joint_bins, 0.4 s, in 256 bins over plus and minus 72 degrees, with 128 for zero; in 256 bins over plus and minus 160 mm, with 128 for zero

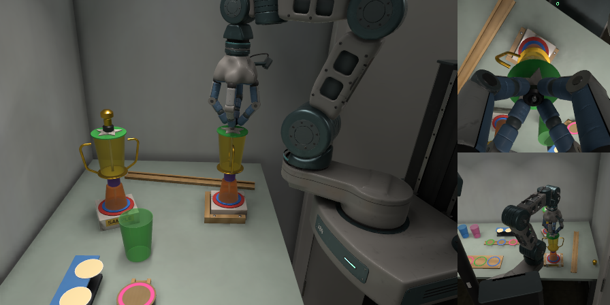R joints 47 -1 -27 126 -1 81 -107, 311 -269 280, 0 0 -100, 49 87 0, 20, tips 0 -20 157, 20 0 157, 0 19 157, -20 0 157. Torso joints 588. Base. Camera 578 499 553, -29 -86 -41, -95 30 5

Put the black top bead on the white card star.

128 128 128 132 128 124 128 9 128 128 128 128 128 128 128 128 128 128 128 128 128 128 128 128
